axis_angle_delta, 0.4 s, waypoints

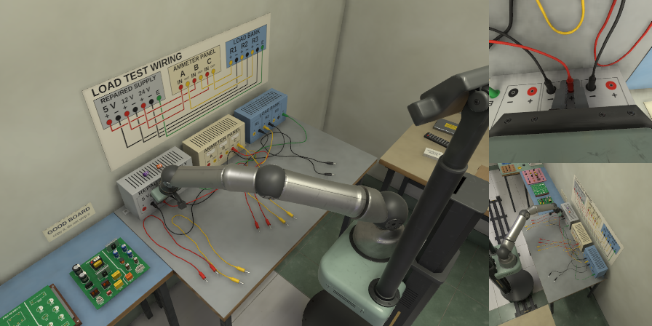R 741 356 859, 49 0 -87, 0 100 0, 10. Base. Camera -112 799 1868, 51 -54 -67, -73 -68 -1

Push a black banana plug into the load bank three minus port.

position: -0.2 0.0 0.3; gripper: 2.6
base: 0.0 0.0 0.0
